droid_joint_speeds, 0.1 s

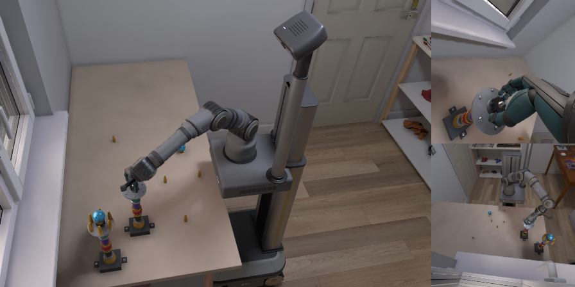R joints -38 42 -3 62 -33 87 110, 522 204 277, 0 0 -100, 34 -94 0, 39, tips 12 14 104, 20 65 105, 5 65 105. Torso joints 573. Base. Camera 467 1190 1453, -17 -69 -70, -98 19 5

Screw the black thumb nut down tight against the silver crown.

[0.32, -0.76, 0.23, 1.17, -0.31, -1.53, -1.31, 0.52, 0.000, 0.000, 0.000, 0.000, 0.000, 0.000, 0.000, 0.000, 0.000, 0.000, 0.000, 0.000, 0.00]
